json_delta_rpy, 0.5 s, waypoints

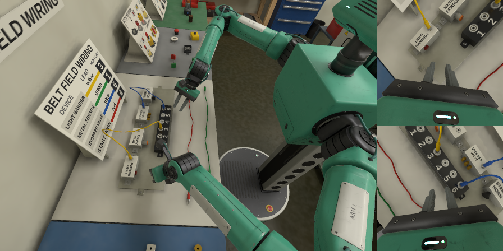R 592 -87 933, 39 32 -87, 86 -45 22, 26. L 654 251 929, 47 -27 -84, -80 -54 -27, 26. Base. Camera 577 526 1591, -5 -61 -79, -100 -2 7

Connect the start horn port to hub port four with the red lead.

{"right": {"position": {"x": -25.9, "y": -55.4, "z": -1.4}, "rotation": {"roll": -30.1, "pitch": 11.5, "yaw": 8.1}}, "left": {"position": {"x": -55.3, "y": 24.4, "z": 0.6}, "rotation": {"roll": 29.4, "pitch": 14.8, "yaw": -8.8}}, "base": {"forward": 0.0, "left": 0.2, "turn_left": 0.0}}
